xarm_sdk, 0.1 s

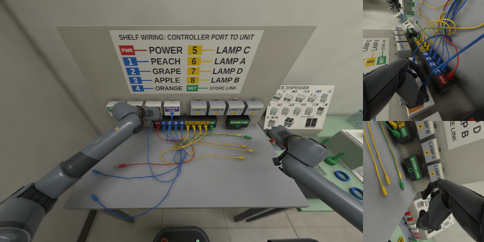R 476 -470 141, 26 -53 -81, 96 21 17, 16, tips 17 24 108, 26 69 109, 6 43 74, -13 40 66. L 644 141 165, 75 16 -65, -13 99 9, 1, tips 17 -33 108, 25 -56 110, 6 -45 63, -14 -43 56. Base. Camera 131 -2 621, 71 -2 -70, -3 -100 0
right.set_servo_cartesian([475.5, -470.1, 140.9, 168.0, 34.1, 95.5])
right.set_gripper_position(138)
right.move_thumb(17.1, 24.0, 107.7)
right.move_index(26.0, 68.9, 109.1)
right.move_middle(5.6, 43.4, 74.4)
right.move_ring(-13.1, 39.9, 66.1)
left.set_servo_cartesian([643.7, 140.5, 164.5, 171.7, 49.1, -179.0])
left.set_gripper_position(11)
left.move_thumb(17.0, -32.6, 107.6)
left.move_index(24.7, -55.5, 109.5)
left.move_middle(5.6, -45.1, 63.1)
left.move_ring(-13.6, -43.4, 55.5)
base.move(0.0, 0.0, 0.0)

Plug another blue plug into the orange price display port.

right.set_servo_cartesian([475.7, -469.9, 140.9, 168.0, 34.1, 95.5])
right.move_thumb(17.0, 24.3, 107.7)
right.move_middle(5.6, 43.6, 74.1)
right.move_ring(-13.2, 39.9, 66.1)
left.set_servo_cartesian([646.8, 140.4, 164.4, 171.7, 49.2, -179.0])
left.set_gripper_position(5)
left.move_thumb(19.1, -41.3, 104.3)
left.move_index(23.7, -44.7, 101.9)
left.move_middle(5.6, -45.0, 63.2)
left.move_ring(-13.5, -43.5, 55.4)
base.move(0.1, 0.0, 0.0)
